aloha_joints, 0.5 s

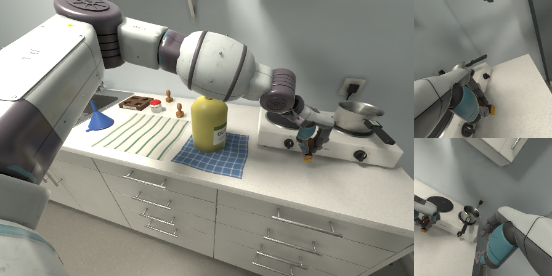R joints 137 65 -75 118 77 -78 45, 701 -257 1215, 17 3 -99, 97 16 17, 39, tips 21 28 153, 30 88 155, 6 88 154. L joints -35 141 62 110 73 -29 40, 764 -4 992, 14 -14 -98, -70 69 -20, 4, tips 22 -45 152, 30 -65 154, 5 -73 154. Torso joints 367. Base. Head 34 36. Camera 230 48 1332, 67 45 -59, 55 -83 0
[-0.603, 2.458, 1.088, 1.914, 1.282, -0.512, 0.701, 0.04, 0.022, -0.045, 0.152, 0.030, -0.065, 0.154, 0.005, -0.073, 0.154, 2.398, 1.128, -1.316, 2.054, 1.338, -1.368, 0.787, 0.33, 0.021, 0.028, 0.153, 0.030, 0.088, 0.155, 0.006, 0.088, 0.154, 0.367, 0.000, 0.000, 0.000, 0.587, 0.626]

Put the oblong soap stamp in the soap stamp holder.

[-0.425, 2.289, 1.105, 2.081, 1.475, -0.616, 0.581, 0.00, 0.022, -0.054, 0.149, 0.029, -0.060, 0.152, 0.006, -0.067, 0.152, 2.397, 1.129, -1.316, 2.054, 1.337, -1.367, 0.787, 0.33, 0.021, 0.028, 0.153, 0.030, 0.088, 0.155, 0.006, 0.089, 0.154, 0.367, 0.000, 0.000, 0.000, 0.587, 0.626]
